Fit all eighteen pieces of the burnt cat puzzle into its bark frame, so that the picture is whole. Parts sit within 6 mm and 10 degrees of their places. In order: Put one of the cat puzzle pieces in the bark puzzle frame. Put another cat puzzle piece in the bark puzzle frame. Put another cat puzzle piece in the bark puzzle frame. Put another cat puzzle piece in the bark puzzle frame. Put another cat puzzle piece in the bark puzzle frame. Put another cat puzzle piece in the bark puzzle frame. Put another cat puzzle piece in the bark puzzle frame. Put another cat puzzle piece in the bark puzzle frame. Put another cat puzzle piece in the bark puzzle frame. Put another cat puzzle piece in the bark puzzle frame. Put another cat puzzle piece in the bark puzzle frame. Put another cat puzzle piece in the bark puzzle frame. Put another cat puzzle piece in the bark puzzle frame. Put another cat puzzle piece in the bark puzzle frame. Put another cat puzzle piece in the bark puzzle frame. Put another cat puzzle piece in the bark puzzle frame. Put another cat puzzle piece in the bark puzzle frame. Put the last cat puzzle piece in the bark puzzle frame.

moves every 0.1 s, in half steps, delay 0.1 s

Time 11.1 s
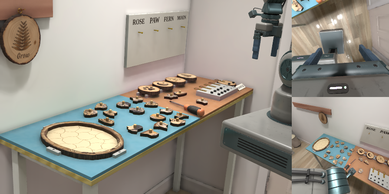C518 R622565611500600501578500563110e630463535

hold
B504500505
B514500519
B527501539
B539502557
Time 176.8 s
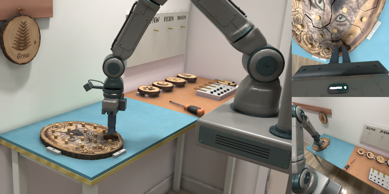C518 R482627554499600500514500599010e530495555

hold
hold
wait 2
R500502500
R500508500
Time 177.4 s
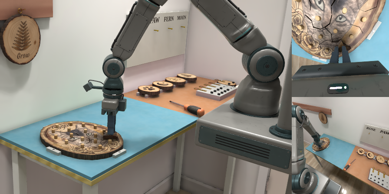C518 R482627554499600500514500599010e530495555

R500512500
R500512500
R500512500
R502512499
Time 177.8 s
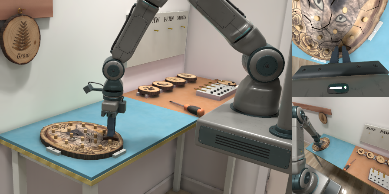C518 R482629554499600500514500599010e529497555

R502512499
hold
hold
hold
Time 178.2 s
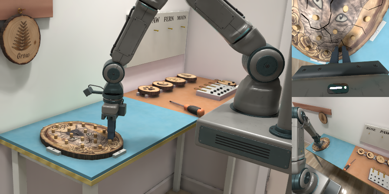C518 R482631554499600500514500599010e528498555

R500500500500500500519
hold
hold
hold
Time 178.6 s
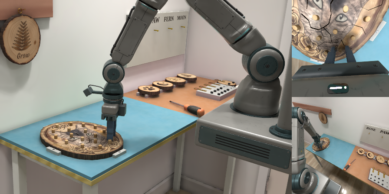C518 R482631554499600500514500599029e528498555

R501494502
R498482501
R504462502
R513440500
R530422499
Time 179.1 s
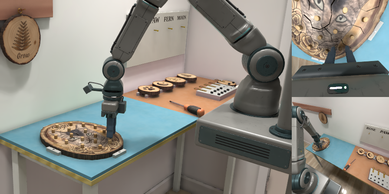C518 R482628554499600500514500599029e530496555

R551414500
R561418500
R564432500
R553450499
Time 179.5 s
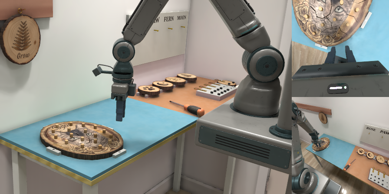C518 R491612554499600500514500599029e544483555

R537468499
R521482501
R508494501
R503498500502500499500
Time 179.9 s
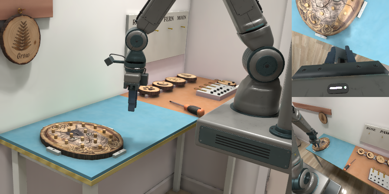C518 R499604553499600500514500599029e553476555

hold
hold
hold
hold
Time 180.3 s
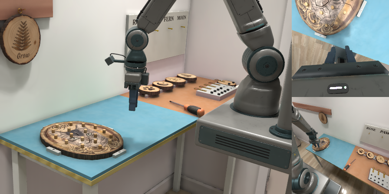C518 R500604553499600501514499599029e553476554

hold
hold
hold
hold
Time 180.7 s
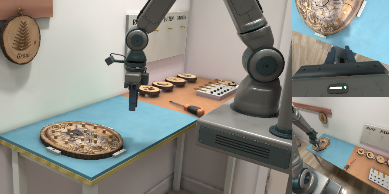C518 R499604553499600501514499599029e553476554

hold
hold
hold
hold
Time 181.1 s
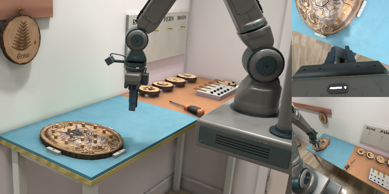C518 R499604553499600501514499599029e553476554

done
